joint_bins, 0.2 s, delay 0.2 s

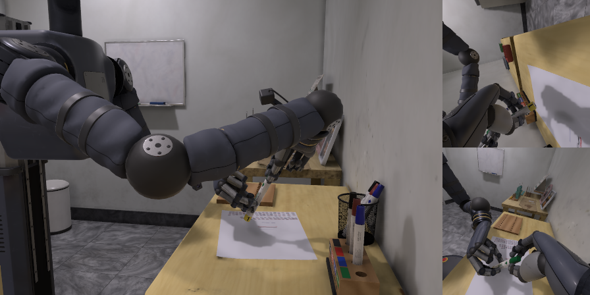R joints 61 24 -50 73 103 -87 -31, 528 -52 158, -42 19 -89, 19 98 11, 11, tips 15 34 125, 24 59 126, 6 60 126, -10 40 66, -21 39 59. L joints 14 19 -37 118 42 -49 -88, 486 -34 86, 83 -29 -47, 32 95 -1, 10, tips 15 -34 125, 25 -58 126, 6 -59 125, -10 -43 56, -22 -41 51. Torso joints 626. Base. Camera 473 -866 354, -7 98 -16, 100 7 0

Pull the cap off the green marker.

128 128 128 128 128 128 128 0 129 135 126 127 125 126 128 127 126 128 128 126 128 128 127 128 128 128 128 128 128 128 0 128 128 128 128 128 128 128 128 128 128 128 128 128 128 128 128 128 128 128
